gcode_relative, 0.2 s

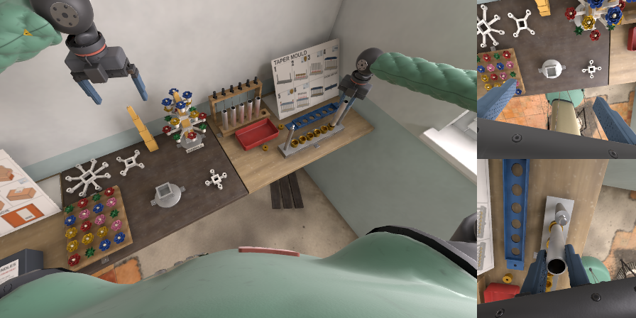R 755 -558 188, 0 0 -100, -72 -69 0, 25. L 587 250 465, 0 0 -100, 0 -100 0, 110. Base. Camera 132 -10 840, 52 -6 -85, -12 -99 0

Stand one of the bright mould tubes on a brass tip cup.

T1 G91 G1 X0.4 Y1.7 Z0.1 A0.0 B0.0 C0.0 S0.4
